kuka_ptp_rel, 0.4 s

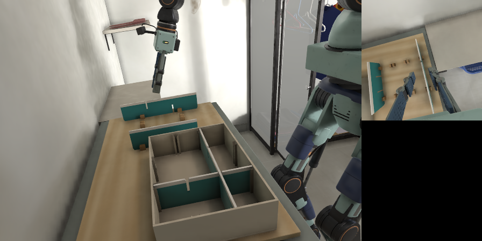R joints 33 38 5 96 9 28 -28, 584 -263 951, 33 -4 -94, -13 -99 -1, 44. Torso joints 394. Base. Camera 709 569 1213, -20 -87 -44, -95 29 -13

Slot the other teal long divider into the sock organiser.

PTP_REL {A1 0.18, A2 0.94, A3 -0.13, A4 -0.32, A5 0.12, A6 -0.63, A7 0.13}
